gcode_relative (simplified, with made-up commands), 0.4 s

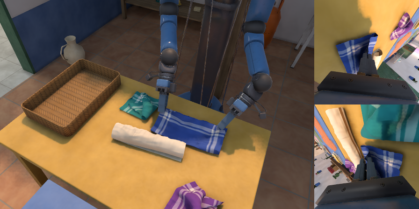R 543 -2 70, 67 23 -70, -72 0 -69, 9. L 506 249 72, 64 -34 -69, 73 0 68, 2. Base. Camera 1155 291 810, -61 -32 -72, -48 88 2

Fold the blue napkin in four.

T1 G91 G1 X-25.6 Y0.6 Z-23.1 A-0.1 B-1.2 C0.0 S4.6
T2 G91 G1 X-28.0 Y-0.6 Z-25.9 A-0.1 B-1.4 C0.0 S0.3
